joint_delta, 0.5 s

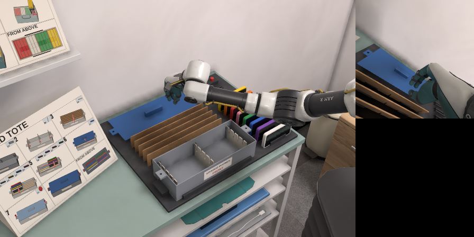R joints 25 40 65 6 -63 47, 499 -639 154, 5 -9 -99, 54 -83 10, 9, tips 15 35 125, 24 59 126, 6 59 125, -10 40 66, -22 39 60. Torso joints 435. Base. Camera 507 534 1106, -1 -75 -67, -100 3 -1

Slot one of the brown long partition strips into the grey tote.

R503495502493495500499t500500500i500500500m500500500r500500499l500500500 B499499500
